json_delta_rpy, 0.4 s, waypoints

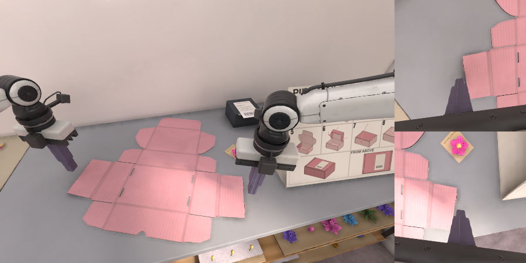R 429 -170 49, 0 1 -100, -19 -98 -1, 0. L 530 373 49, -1 0 -100, -19 -98 0, 0. Base. Camera 154 -4 499, 76 -3 -65, -4 -100 0

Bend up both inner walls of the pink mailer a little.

{"right": {"position": {"x": 0.4, "y": 8.0, "z": -36.0}, "rotation": {"roll": -0.4, "pitch": -0.2, "yaw": 0.5}}, "left": {"position": {"x": -2.3, "y": -5.9, "z": -36.0}, "rotation": {"roll": 0.0, "pitch": -0.6, "yaw": 0.5}}}
